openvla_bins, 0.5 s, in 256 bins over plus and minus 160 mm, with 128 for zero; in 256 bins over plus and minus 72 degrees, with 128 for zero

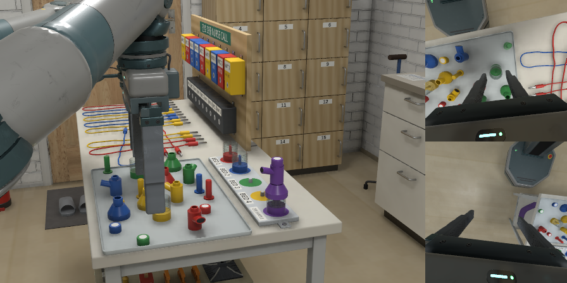R -89 59 750, 1 95 31, -23 -30 93, 128. L -201 18 1416, 1 95 31, -23 -30 93, 56. Base. Camera 540, -1 -95 -31

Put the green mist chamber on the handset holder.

128 128 128 128 128 128 255 129 160 138 128 128 128 111 128 128 128
